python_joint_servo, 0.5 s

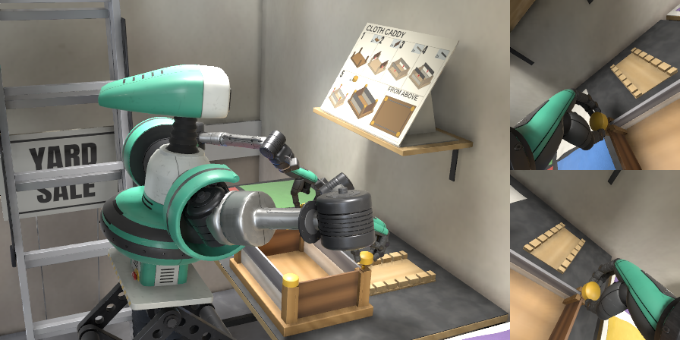R joints 127 60 -121 132 -120 66 -100, 456 -166 967, 0 0 -100, 100 -1 0, 29, tips 15 25 124, 24 69 125, 6 68 125, -10 42 56, -22 42 51. L joints 79 61 -71 131 52 -84 67, 460 158 969, 0 1 -100, -100 1 0, 29, tips 15 -25 124, 24 -68 125, 7 -69 125, -10 -42 56, -22 -42 51. Torso joints 243. Base. Camera -332 -1276 1660, 38 86 -34, 92 -40 2
right.servo_j([2.223, 1.054, -2.118, 2.305, -2.088, 1.158, -1.751])
right.gripper.move(0.029)
right.move_thumb(0.015, 0.025, 0.124)
right.move_index(0.024, 0.069, 0.125)
right.move_middle(0.006, 0.068, 0.125)
right.move_ring(-0.010, 0.042, 0.056)
right.move_little(-0.022, 0.042, 0.051)
left.servo_j([1.384, 1.065, -1.233, 2.284, 0.903, -1.463, 1.164])
left.gripper.move(0.029)
left.move_thumb(0.015, -0.025, 0.124)
left.move_index(0.024, -0.068, 0.125)
left.move_middle(0.007, -0.069, 0.125)
left.move_ring(-0.010, -0.042, 0.056)
left.move_little(-0.022, -0.042, 0.051)
torso.move(0.243)
base.move(0.000, 0.000, 0.000)

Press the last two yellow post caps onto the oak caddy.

right.servo_j([2.221, 1.057, -2.117, 2.322, -2.092, 1.168, -1.740])
right.gripper.move(0.014)
right.move_thumb(0.019, 0.062, 0.108)
right.move_index(0.022, 0.048, 0.118)
right.move_middle(0.006, 0.051, 0.118)
right.move_ring(-0.011, 0.043, 0.056)
left.servo_j([1.379, 1.072, -1.233, 2.301, 0.904, -1.469, 1.172])
left.gripper.move(0.014)
left.move_thumb(0.020, -0.063, 0.107)
left.move_index(0.021, -0.048, 0.118)
left.move_middle(0.006, -0.049, 0.117)
left.move_ring(-0.010, -0.043, 0.056)
left.move_little(-0.021, -0.041, 0.052)
